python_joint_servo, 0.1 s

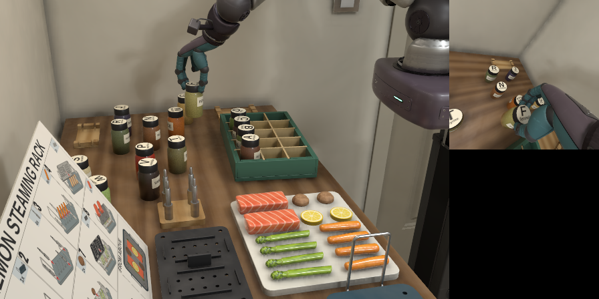R joints 61 61 68 104 74 -62 -83, 570 -176 1034, 1 0 -100, 69 -72 0, 34, tips 15 20 124, 24 69 126, 6 69 125, -10 42 57, -22 41 51. Torso joints 805. Base. Camera 632 997 1408, -11 -90 -43, -99 12 1
arm.servo_j([1.067, 1.059, 1.195, 1.816, 1.297, -1.090, -1.449])
arm.gripper.move(0.034)
arm.move_thumb(0.015, 0.020, 0.124)
arm.move_index(0.024, 0.069, 0.126)
arm.move_middle(0.006, 0.069, 0.125)
arm.move_ring(-0.010, 0.042, 0.057)
arm.move_little(-0.022, 0.041, 0.051)
torso.move(0.805)
base.move(0.000, 0.000, 0.000)

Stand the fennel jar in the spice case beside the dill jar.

arm.servo_j([1.267, 0.984, 1.233, 1.970, 1.299, -1.049, -1.425])
arm.gripper.move(0.019)
arm.move_thumb(0.016, 0.037, 0.120)
arm.move_index(0.023, 0.061, 0.124)
arm.move_middle(0.006, 0.060, 0.123)
arm.move_little(-0.022, 0.042, 0.051)
